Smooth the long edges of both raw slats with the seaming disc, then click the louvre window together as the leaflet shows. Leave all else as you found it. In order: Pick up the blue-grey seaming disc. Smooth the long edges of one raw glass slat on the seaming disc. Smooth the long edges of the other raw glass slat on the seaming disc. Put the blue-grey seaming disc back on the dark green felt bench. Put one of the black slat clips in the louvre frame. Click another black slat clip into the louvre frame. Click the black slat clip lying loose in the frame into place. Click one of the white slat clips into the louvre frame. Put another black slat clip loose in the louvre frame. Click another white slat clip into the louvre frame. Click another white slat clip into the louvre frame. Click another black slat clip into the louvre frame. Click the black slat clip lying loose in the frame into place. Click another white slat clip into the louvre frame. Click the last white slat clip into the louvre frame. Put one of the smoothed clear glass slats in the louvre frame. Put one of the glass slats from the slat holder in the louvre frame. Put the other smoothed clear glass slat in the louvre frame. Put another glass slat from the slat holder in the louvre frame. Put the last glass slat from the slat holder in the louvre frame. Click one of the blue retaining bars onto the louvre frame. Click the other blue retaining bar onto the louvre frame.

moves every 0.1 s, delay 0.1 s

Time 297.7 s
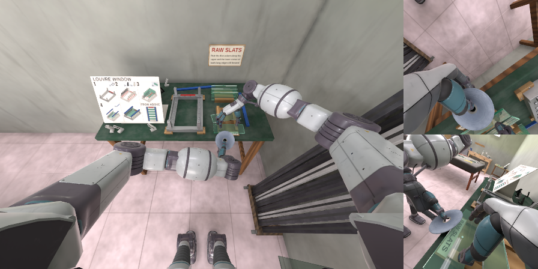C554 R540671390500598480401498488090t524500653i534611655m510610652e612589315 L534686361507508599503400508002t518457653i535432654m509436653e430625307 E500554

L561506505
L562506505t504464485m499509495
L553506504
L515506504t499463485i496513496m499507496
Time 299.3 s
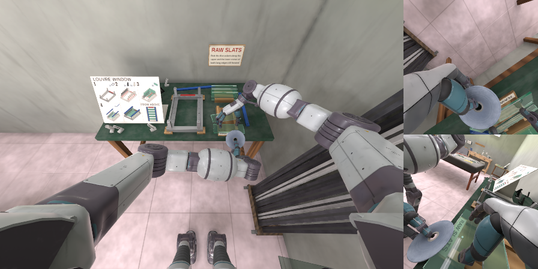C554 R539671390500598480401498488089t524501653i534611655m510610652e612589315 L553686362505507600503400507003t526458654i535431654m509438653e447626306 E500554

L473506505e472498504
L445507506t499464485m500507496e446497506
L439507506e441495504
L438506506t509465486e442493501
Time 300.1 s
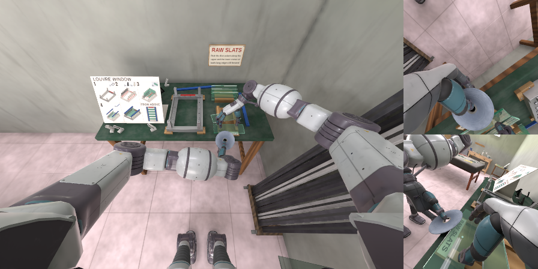C554 R540671390500598480401498488090t524500653i534611655m510610652e612590315 L534686362507508599504400508002t517457653i535432654m508436654e430625307 E500554

L561506505e561506500
L561506505t505464485i496515494m500508495e562503498
L551506504
L514505503
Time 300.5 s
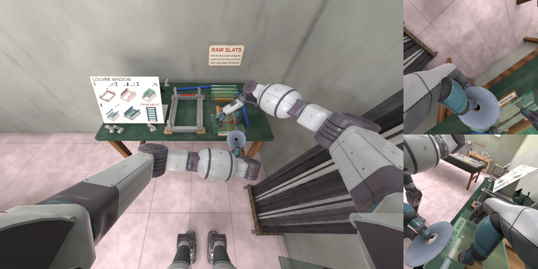C554 R539671390500598480401498488089t524501653i534611655m510611653e611589315 L556686362505507600504400507002t522458654i533433654m509437653e452626306 E500554

L471506504
L444507506
L438507507i498512496m498510495
L439507506
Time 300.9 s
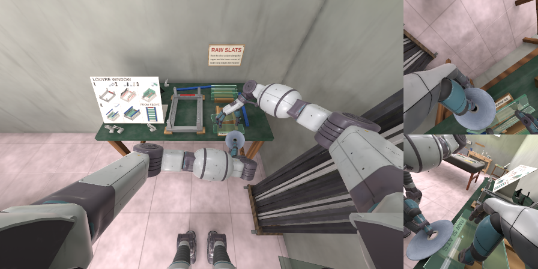C554 R539671390500598480401498488089t524501653i534611655m510611653e612589315 L541686361507508599504400508002t517457653i534433654m510436653e436626306 E500554

L448506506
L486506506e489496502
L527506506e531502504
L554506505e555506503
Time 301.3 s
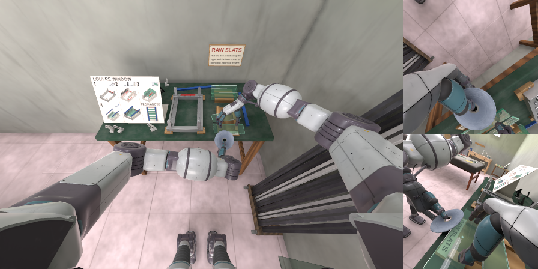C554 R540671390500598480401498488090t524500653i534611655m510610652e612590315 L534686362507508599504400507003t520457653i535432655m509437653e430624307 E500554

L561507504e561506500
L561506504m499507496
L557506504
L538506504t499463485
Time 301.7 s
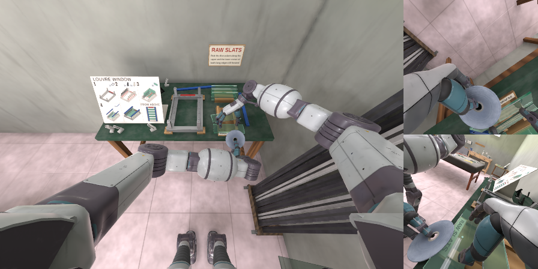C554 R539671390500598480401498488089t524501653i534611655m510610652e612589315 L556686362504507600503400507003t526458654i535432655m509438653e453626306 E500554

hold
L503507505
Lt497464485
L499507505
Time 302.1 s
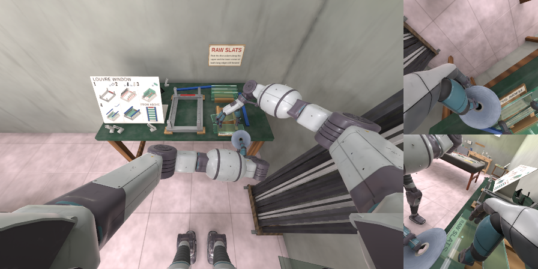C554 R539671390500598480401498488089t524501653i534611655m510610653e612589315 L560686362504507600503400507003t526458654i535432655m509438653e457627305 E500554

L480507505
L458507505
L443507505
L439507505
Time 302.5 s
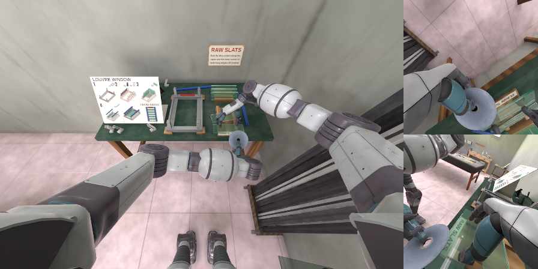C554 R539671390500598480401498488089t524502653i534611655m510611653e611589315 L546686361506508599504400508002t514456653i535432655m509436654e442626306 E500554

L439506506e444492502
L447506506t512466487m498511494e452491501
L485506506
L527507505t514466487
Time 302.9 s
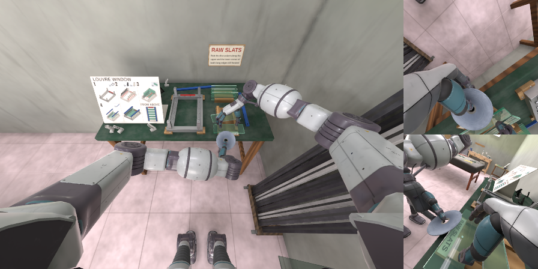C554 R540671390500598480401498488089t524501653i534611655m510610652e612589315 L529686362508508599504400508002t512456652i535432655m508435654e425624306 E500554

L554506504
L561505505t510465486i496515494m500509495
L561506505m500507496
L553506504
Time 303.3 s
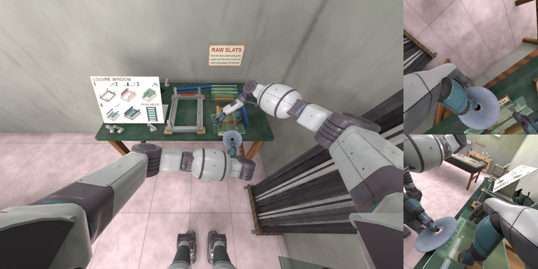C554 R539671390500598480401498488089t524501653i534611655m510610653e611589315 L550686362505507600503400507003t525458654i535432654m508438653e447627306 E500554

L515506504t499464485
L473507504e473497505
L445507505e447495507
L439507505i497512496e442494505
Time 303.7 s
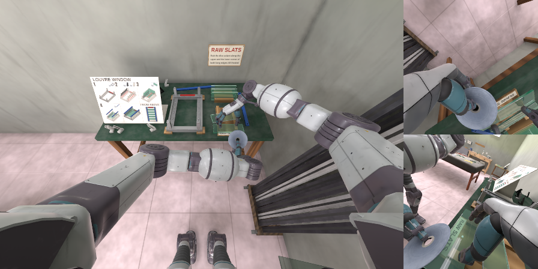C554 R539671391500598480401498488089t524502653i534611655m510612653e611589315 L549686362505507600504400507002t517457653i535433654m508436653e448627306 E500554

L439507506e442493501
L447506506t512466487i496513495m499510495e451493499
L485506506e488498500
L527507505e530504501
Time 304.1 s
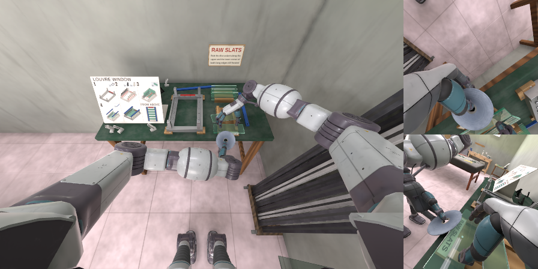C554 R539671391500598480401498488089t524501653i534611655m510610652e612589315 L529686362507508599504400508002t513456652i534432654m508435654e425624307 E500554

L554506505t514466487i496515494e555507501
L561505505e561505500
L561506504t505464485m500507496
L551506504
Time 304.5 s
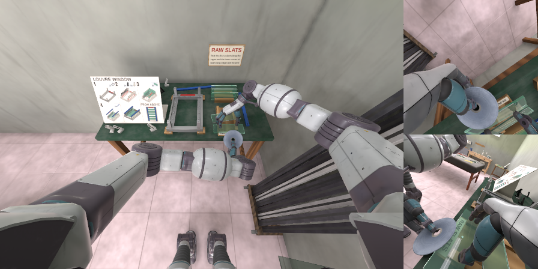C554 R539671390500598480401498488089t524501653i534611655m510611653e611589315 L551686362506507600504400507002t521457654i534433654m508437653e447626306 E500554

L513505504
L472506504t502464485m499507496
L445507505
L438507506
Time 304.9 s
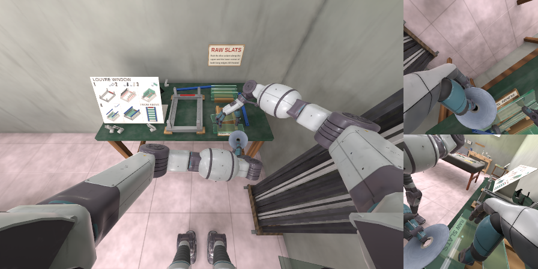C554 R539671391500598480401498488089t524502653i534611655m510611653e611589315 L549686362506508600504400508001t517457653i533433654m509436653e448626306 E500554

L439507506
L447507506t512466486i498513495m499510495e452492501
L485506506
L526506506
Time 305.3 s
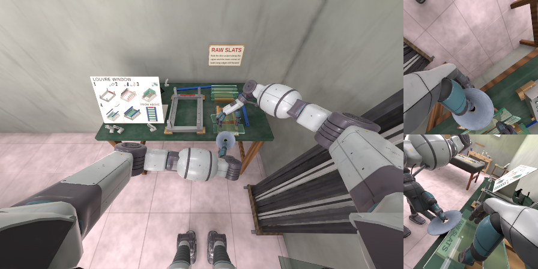C554 R539671391500598480401498488089t524501653i534611655m510610653e612589315 L529686361508508599504400508001t514456652i535433654m509435654e425624306 E500554

L554506505t514466487i496512496
L561506505
L561506505t504465486i496514495m499508496
L556506504497499502500t500464485i496516494m499507496
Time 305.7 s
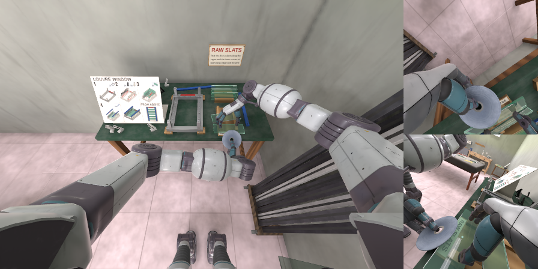C554 R539671390500598480401498488089t524501653i534611655m510610653e611589315 L550686362505507600503400507003t527458654i535431655m509438653e447627306 E500554

L534503502502500503500e536505491
L510501501508501504500t497464485m499506496e512511487
L493500501511501505500i497512496e499510490
L490498500513500505500
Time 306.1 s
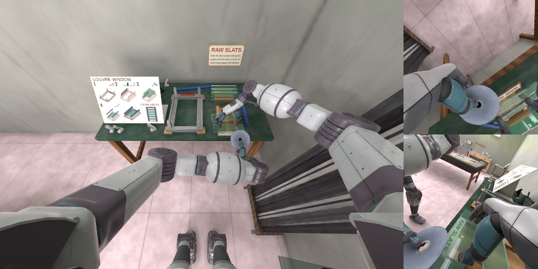C554 R539671390500598480401498488089t524501653i534611655m510611653e611589315 L557684361504495600508400495000t525454653i534434654m508437653e456630302 E500554

L490496499514500505500t498469487
L492497496513499505500e499509490
L495502481509499503500t497472487i497513494m500510495e497518480
L498508465e497520476
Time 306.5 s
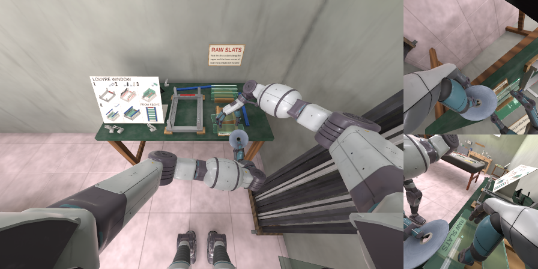C555 R539671390500598480401498488089t525501653i534611655m510611653e611589314 L554681357504478597514404477000t525452653i535433655m508435654e455633297 E500554

L499510458499500500500
L499508464496501501500
L497505479490502501500t496472488i496512496m499511495
L494501494485503501500
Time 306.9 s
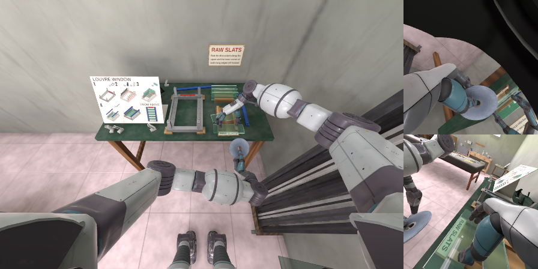C554 R539671390500598480401498488089t524501653i534611655m510611653e611589315 L553684343506481598514403480000t525452653i535433654m508435654e454638292 E500554

L493497504482503501500
L493497506481503501500t495472488i497513494
L494497506480504501500
L493497506480504501500
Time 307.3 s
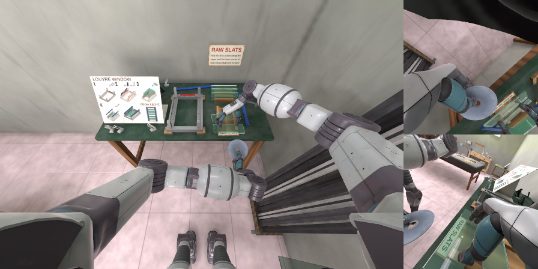C554 R539671390500598480401498488089t524501653i534611655m510611653e612589314 L551683343510506599515401504000t523452653i534433654m508435654e446637294 E500554

L493497507480504501500
L493497507480504501500t495473487
L494497508480504501500e487490512
L493498508480504501500e488485517
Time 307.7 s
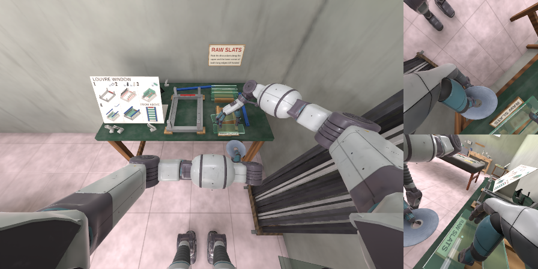C554 R539671390500598480401498488089t524501653i534611655m510611653e611589315 L548682344516533593517406530000t523452653i534433654m508434654e439634297 E500554

L493497508481504501500t494473487e490484517
L493497508480504501500
L493498508480503501500
L494498508481503501500
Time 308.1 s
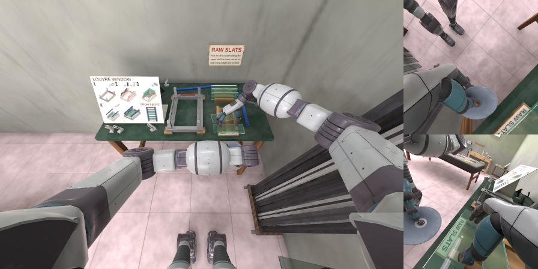C554 R539671390500598480401498488089t524501653i534611655m510611653e611589315 L544682345520559578520419556000t522452652i534433654m508434654e434628304 E500554

L497500507487502500500t494473488i497512495
hold
hold
hold
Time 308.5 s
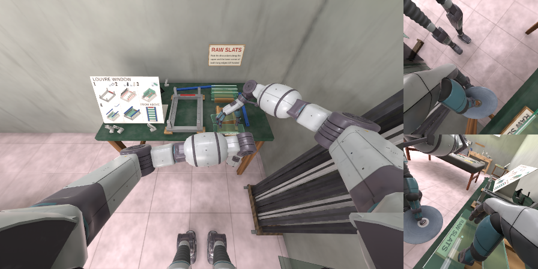C554 R539671390500598480401498488089t524501653i534611655m510611653e611589315 L543681345522567571521426564000t520451652i534434654m508434655e433626305 E500554

hold
Lt495474489m500513493
L499503501503499500500
L495503498509496498500
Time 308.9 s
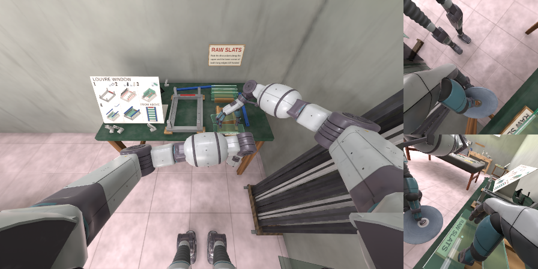C554 R539671390500598480401498488089t525501653i534611655m510611653e611589315 L543681346522566572521425563000t519451652i534434654m509433655e433626305 E500554

L493505496514493496500m498515492
L492505496516492495500
L492505498516492496500
L492505499516492496500
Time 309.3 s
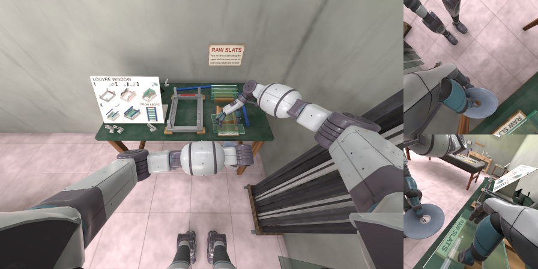C554 R539671390500598480401498488089t524501653i534611655m510611653e611589315 L540682344517551584512414549000t517451652i534434654m506433655e429629301 E500554

L492506501516493496500
L492506503516493495500
L492507505516492495500t499475489
L492508506516492496500
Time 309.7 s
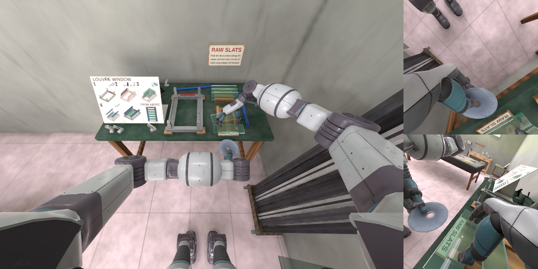C554 R539671390500598480401498488089t524501653i534611655m510611653e611589315 L536682345509526596501404526000t517451652i534435654m506433655e426634295 E500554

L493508508516492496500
L493508509516493496500
L494506512514494496500
L496502518510496497500
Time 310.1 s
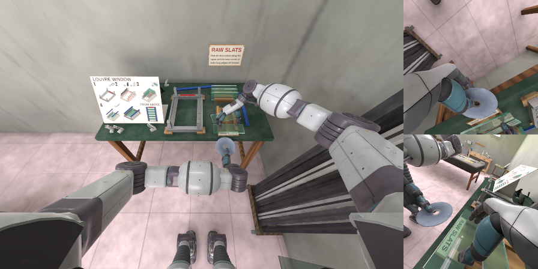C554 R539671390500598480401498488089t524501653i534611655m510611653e611589315 L532683347501506600495400506000t517451652i534435654m506433655e426637291 E500554

L498499522505497499500
L500497526502499500500
L501500524498500500500
L501507520495500500500
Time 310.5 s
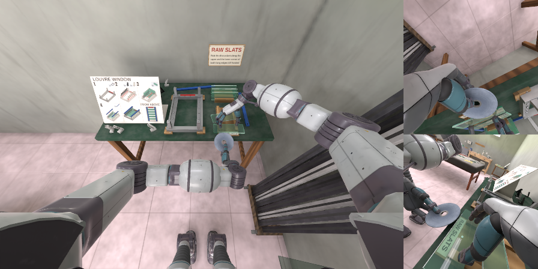C554 R539671390500598480401498488089t524501653i534611655m510611653e611589315 L531681356497499600493400499000t517451652i534435654m506433655e427636292 E500554

L502514515493500500500
L502517513492501500500t500476490m501516491
L492514512493501501500
L474510511t501472489m501512493
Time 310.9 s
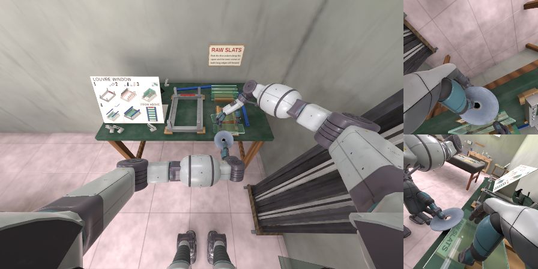C554 R539671391500598480401498488089t524501653i534611655m510611653e611589315 L531685361498506600492401506000t516454653i534433654m507436654e426635294 E500554

L459508509
L452507507
L470506505496499501500t511470489m499512493
L503505505t514470490
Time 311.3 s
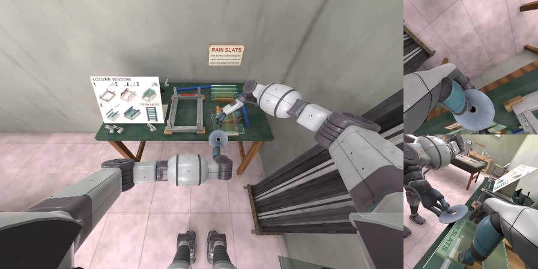C554 R539671391500598480401498488089t524501653i534611655m510611652e612589315 L517686361500507600492401507000t508455651i534434654m508436654e412632292 E500554

L531505505
L542505505t514470489e542505509
L543505505
L543505504
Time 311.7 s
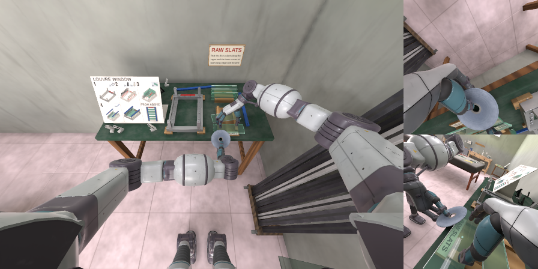C554 R539671390500598480401498488089t524501653i534611655m510610652e611589315 L528686361499507600491401507002t516457653i534432654m508436653e421634294 E500554

hold
L495505505
L468506506
L457506506
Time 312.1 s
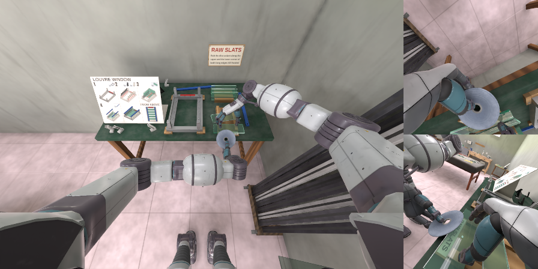C554 R539671390500598480401498488089t524502653i534611655m510611653e611589315 L533686361498507600492401507001t514457653i534433654m508436653e430635295 E500554

L455506505t511468488i497513495
L455506505t514468488
L473506506
L504506505
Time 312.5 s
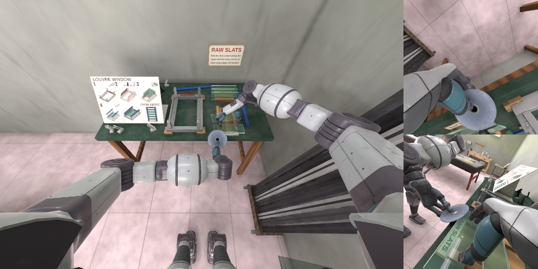C554 R539671390500598480401498488089t524501653i534611655m510611653e611589315 L517686361500508600492401508000t511456652i535433654m508436653e414633293 E500554

L530505505t516468488
L542505505
L544505505
L543506504e544503507
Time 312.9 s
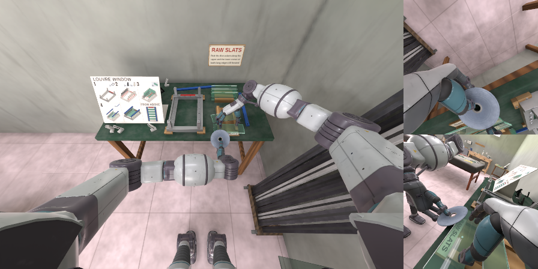C554 R539671390500598480401498488089t524501653i534611655m510610653e611589315 L530686361498507600492401507002t517457653i535433654m508436653e426635294 E500554

hold
L494505505t505466487m500510494
L468506506
L457506506
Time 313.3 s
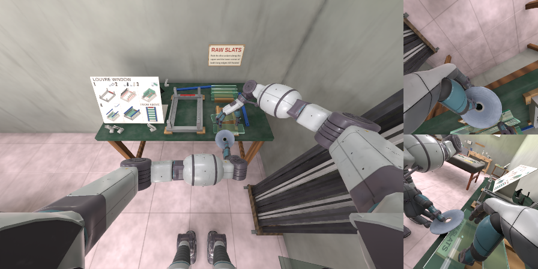C554 R539671390500598480401498488089t524502653i534611655m510611653e611589315 L531685361498507600492401507001t518457653i535433654m509436653e427635295 E500554

L455507506t509467487m498512493
L455507506
L464506506t514467488i496513495
L479506505
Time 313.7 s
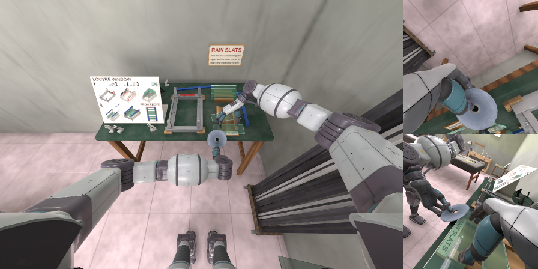C554 R539671390500598480401498488089t524501653i534611655m510611653e611589315 L516686361500507600492401507001t514456653i535433654m508436653e411632292 E500554

hold
L497506505
Lt516467487
L506506505
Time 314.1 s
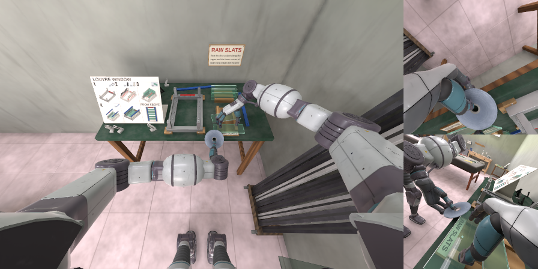C554 R539671390500598480401498488089t524501653i534611655m510611653e611589315 L514686361500507600492401507001t514456653i535434654m508436653e410632292 E500554

L521506505
L535506505
L543506505
L544506505e543504508
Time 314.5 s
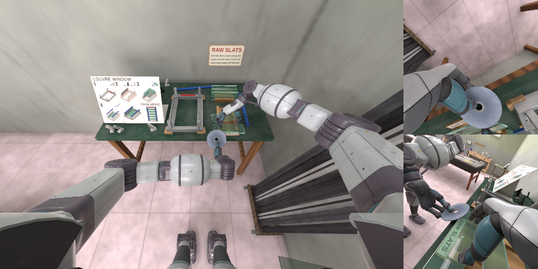C554 R539671390500598480401498488090t524501653i534611655m510610653e612589315 L526686361498507600492401506003t526458654i535433654m508437653e422634294 E500554

L544506504t502465486m499511493e542502508
L536505503499500501500
L522503502505500501500t498465486
L510501501509500501500
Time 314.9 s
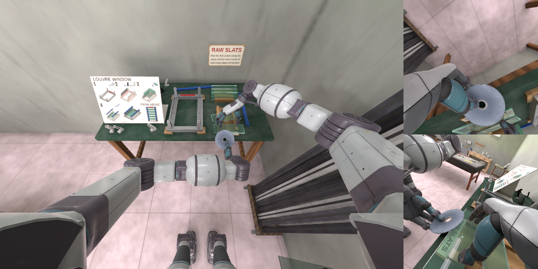C554 R539671390500598480401498488089t524501653i534611655m510610653e611589315 L539685361496501600493400501001t528457654i534435653m508437653e436636294 E500554

L506499500512501500500t497466486i497510496
L506497500513501500500
L506496499514500500500t498470488i497511495m499513493
L504499489511500500500
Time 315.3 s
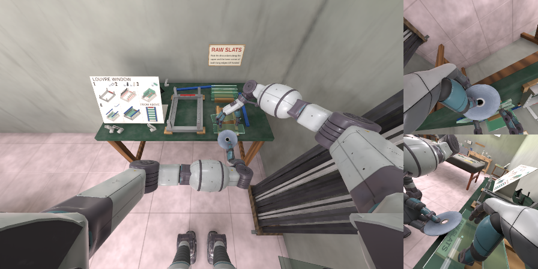C554 R539671390500598480401498488089t524501653i534611655m510611652e612589314 L541682360496484599493402484000t526454653i533434654m508437652e438637293 E500554

L502505471t497471488i497513495m499511495
L500509460
L500509459498501501500t496470487m498510494e498510485
L500506470493502502500e495504492
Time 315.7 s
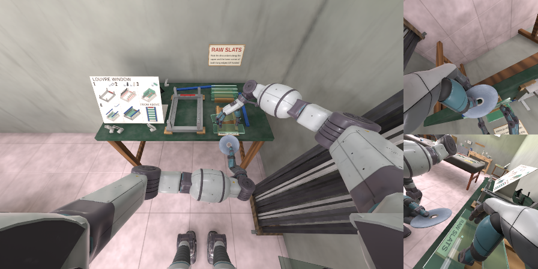C554 R539671390500598480401498488089t524501653i534611655m510611653e612589314 L541683347496477597493403477000t526454653i533434654m510438652e439640288 E500554

L501501484487504503500t495470487
L501498496483505504500
L501496500481506505500
L501496502481507505500t494470487m498509495
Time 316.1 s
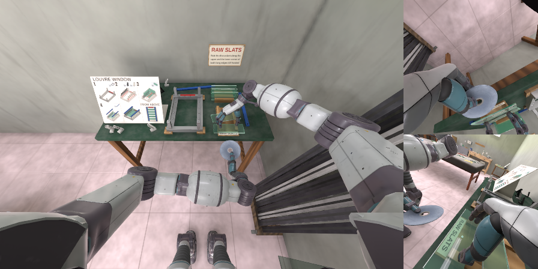C554 R539671390500598480401498488089t524501653i534611655m510611653e611589315 L542683341503495600497400495000t525454653i533434654m510438652e436641287 E500554

L501496503481507505500
L501496505481507505500
L501496507481506505500
L501497508481506504500t493471487
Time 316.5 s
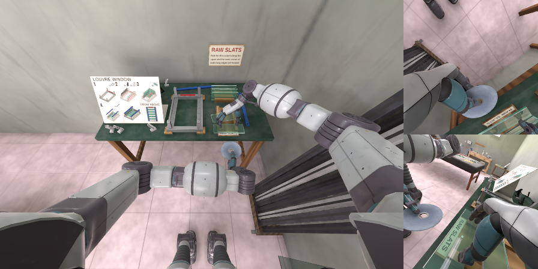C554 R539671390500598480401498488089t524501653i534611655m510611653e611589315 L542682340513525596505403524000t525454653i533434654m510438652e431636293 E500554

L502497510481507504500
L502498512480507505500
L502498513480507505500
L503498514481506505500
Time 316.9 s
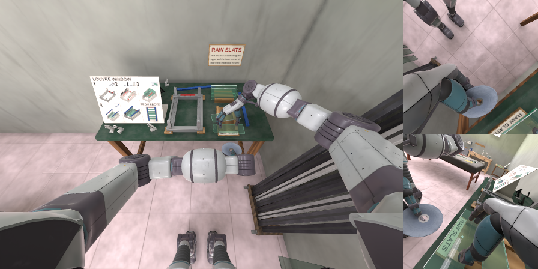C554 R539671390500598480401498488089t524501653i534611655m510611653e611589315 L542682342519547586513412545000t524454653i533434654m510438652e430633297 E500554

L503498514481507505500
L502498513484505504500t492470487i498512495m498509496
L501500509491503502500
hold
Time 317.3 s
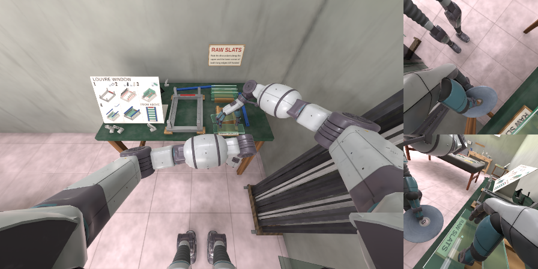C555 R539671390500598480401498488089t524501653i534611655m510611653e611589315 L543681346522567571522425563000t522454653i533434654m510437653e433627304 E500554

hold
hold
L496488496498497498500t495471487i498510496m498511494
L491475492496495495500
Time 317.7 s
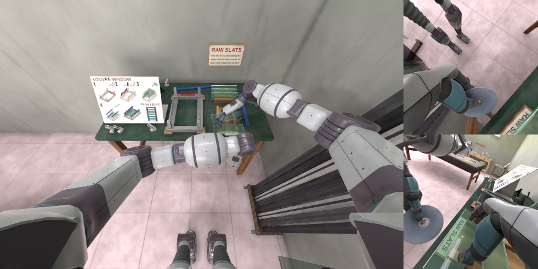C554 R539671390500598480401498488089t524501653i534611655m510611653e611589315 L542680345522567571520426564000t521453653i534435654m509436653e432627304 E500554

L488469501495495493500
L487474516495495494500
L490482526495495495500
L493492526496496496500
